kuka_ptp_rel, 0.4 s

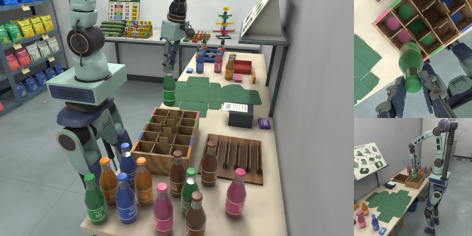R joints -3 5 6 122 6 64 26, 337 73 316, -19 7 -98, -34 -94 0, 26. Torso joints 443. Base. Camera 617 -853 655, -22 83 -52, 97 26 0

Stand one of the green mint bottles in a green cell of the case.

PTP_REL {A1 4.09, A2 2.53, A3 -3.45, A4 -3.96, A5 -1.40, A6 1.95, A7 -6.72}
GRIP(14.0)
